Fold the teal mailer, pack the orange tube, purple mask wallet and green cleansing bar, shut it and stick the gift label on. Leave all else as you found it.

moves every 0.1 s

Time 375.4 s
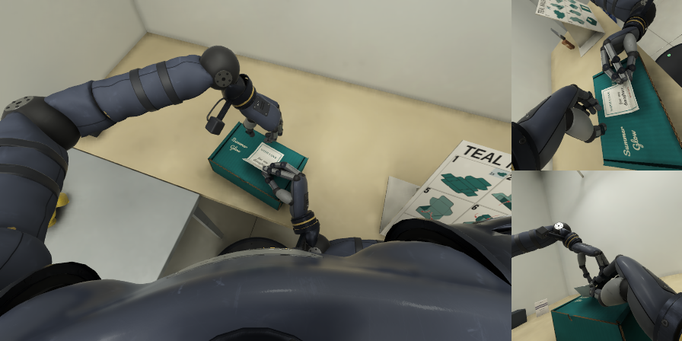C565 R507624306424513563540433563000t515539624i521551626m504550624r487547622l472549610e607611248 L503622330489598517404486522026t515474624i521433625m504433625r488432622l473430609e411574304 E493565

Rt500503499i500498499 L511513492
Rt500499500i500501500m500501500r500501500l500501500 L507512494
R500499500t500498500i500502500m500503500r500502500l500503500 L504508497
Rt500497499i500508501m500504500r500504500l500504500
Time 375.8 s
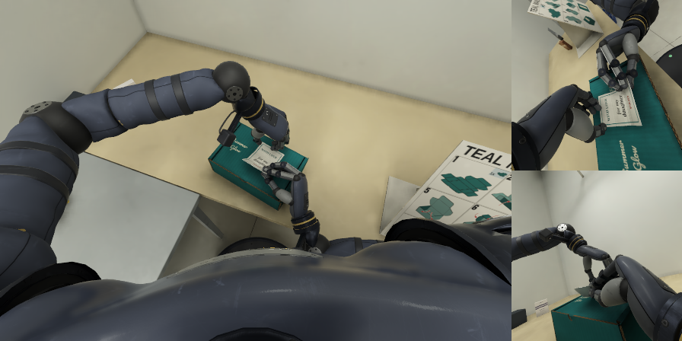C565 R507624306424513563540433563000t515537624i521550625m504551624r487548622l472550610e607611248 L507626328490598517404486522026t515474624i521433625m504433625r488432622l473430609e414577304 E493565

Rt500497499i500508501m500505500r500505500l500505500 L500504500
R500499500t500491500i500516501m500509501r500516501l500513500 L499508500
Rt500490500i500508499m500509501r500513500l500512500 L499510500
Rt500491501i500508499r500509500l500508500 L499509500
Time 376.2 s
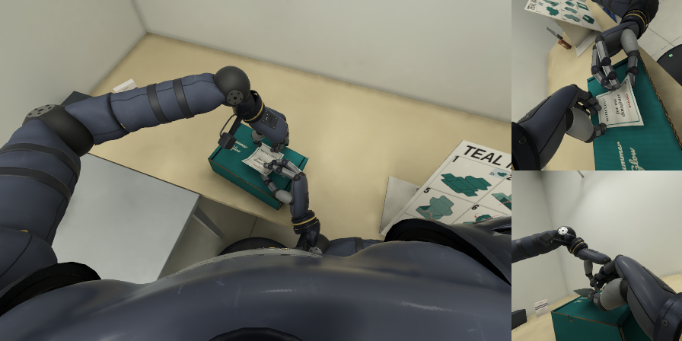C565 R507624306424513563540433563012t515531624i521558627m504558624r487558622l472559610e607611248 L507629328490598517404486522026t515474624i521433625m504433625r488432622l473430609e414579304 E493565

Rt500494501i500503499l500504500 L499507500
hold
Li501497502
R500499500t501500500 Li501496502
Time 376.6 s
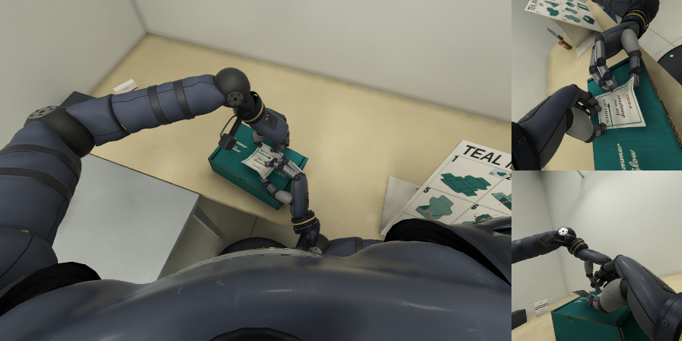C565 R507624306424513563540433563024t514524625i521563626m504563625r487563622l472566610e607611248 L507629328491598517403487522025t515474624i521435624m504433625r488432622l473430609e414579304 E493565

R503499497t501502500
R507499494t502502499 Li501495502
R510499491t503503499 Li501494502
R511498490
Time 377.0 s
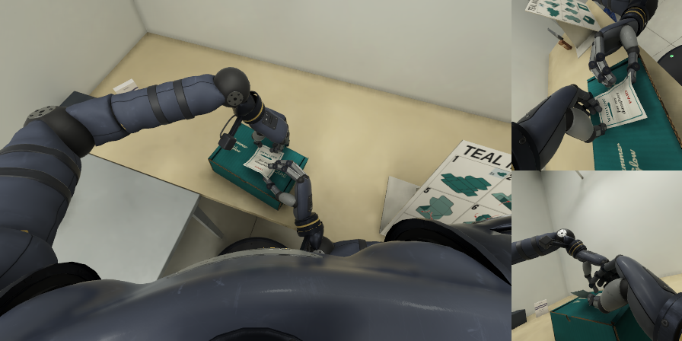C565 R509623305424513563540433562022t513526624i521563626m504563625r487563622l472566610e610609247 L507629328491598517403487522024t515474624i521437625m504433625r488432622l473430609e414579304 E493565

R511497491 Li500491502
R511496492t503494500i500506500m500507500r500507500l500506500 Li500490502
R513491490t503492500i500507500l500507500 Li500489502
R516484486t504492500 Li500488502
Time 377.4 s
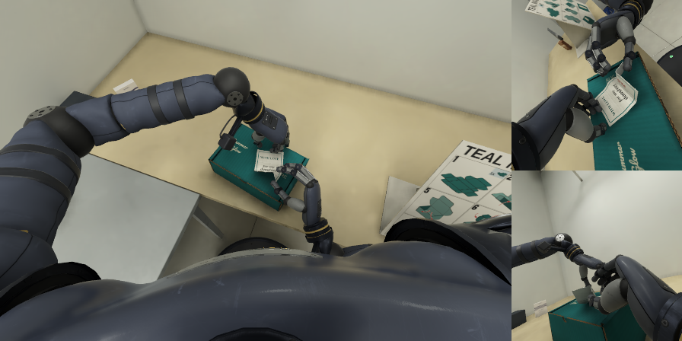C565 R514621300424513563540433562029t513523624i521567626m504568625r487568622l472570610e614605246 L508629327491598517403487523025t515474624i521435625m504433625r488432622l473430609e414579304 E493565

R520477482t505495500 Li499489502
R521475482t503497500 Li500491502
R517478487 Li500491502
R513484492t500500501
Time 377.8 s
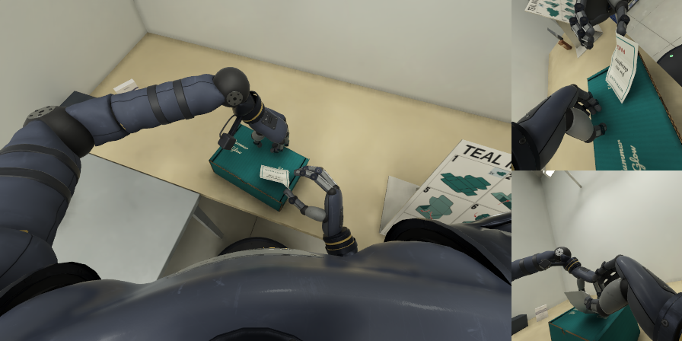C565 R522613294424514563540433563036t518518624i521570626m504570625r487570622l472572610e622595245 L507629328491598517403487523026t515474624i521434625m504433625r488432622l473430609e414579304 E493565

R507491496t499501501
Rt498501501 Li500490502
Rt498502500
Rt498502500 Li501490502
